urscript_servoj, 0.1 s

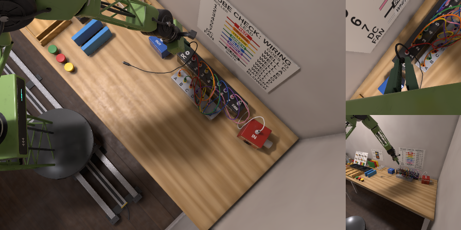R joints -17 40 105 -50 12 66, 921 215 190, 47 -3 -88, -5 -100 1, 10. Torso joints 740. Camera 826 -223 1188, -1 17 -99, 99 -14 -3
servoj([-0.2885, 0.7035, 1.8374, -0.8647, 0.2133, 1.1528])
rq_move(230)
set_torso([0.740])

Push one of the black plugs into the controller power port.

servoj([-0.3100, 0.7086, 1.8490, -1.1607, 0.2289, 1.5044])
rq_move(255)
